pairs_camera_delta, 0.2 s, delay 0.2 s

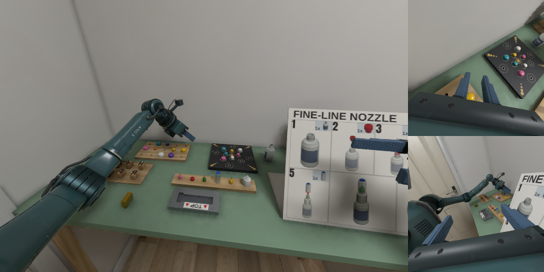R 296 35 259, -95 -8 31, 32 -33 89, 110. L -62 2 683, 55 47 69, 58 38 -72, 27. Base. Camera 1212, 0 -89 -46

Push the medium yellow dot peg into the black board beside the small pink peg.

R: position x=+0 y=+0 z=+0 | L: position x=-63 y=+15 z=-3 rotation rx=+1.4 ry=-11.9 rz=-8.3 | base forward=+0 left=+0 turn_left=+0.0
